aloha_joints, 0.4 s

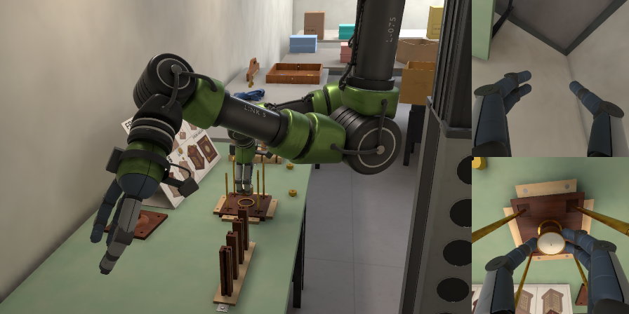R joints -17 -7 86 -38 -92 -71, 393 -198 854, 0 0 -100, -1 100 0, 35, tips 0 -27 145, 12 25 146, -12 26 146. L joints 29 -3 119 -46 -88 -88, 429 517 1106, 38 32 -87, -52 85 9, 60, tips 0 39 146, 12 -37 146, -12 -37 146. Torso joints 810. Base. Camera 135 976 1441, 22 -90 -38, -97 -23 -3
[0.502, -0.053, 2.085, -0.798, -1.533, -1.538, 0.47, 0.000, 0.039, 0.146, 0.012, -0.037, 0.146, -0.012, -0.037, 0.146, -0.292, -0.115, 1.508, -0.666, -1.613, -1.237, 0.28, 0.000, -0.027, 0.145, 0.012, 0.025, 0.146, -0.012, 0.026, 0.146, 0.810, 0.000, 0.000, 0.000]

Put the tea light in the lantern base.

[0.501, -0.052, 2.084, -0.799, -1.533, -1.538, 0.47, 0.000, 0.039, 0.145, 0.012, -0.038, 0.146, -0.012, -0.038, 0.146, -0.276, -0.091, 1.426, -0.661, -1.560, -1.217, 0.16, 0.000, -0.019, 0.144, 0.012, 0.019, 0.145, -0.012, 0.018, 0.145, 0.810, 0.000, 0.000, 0.000]
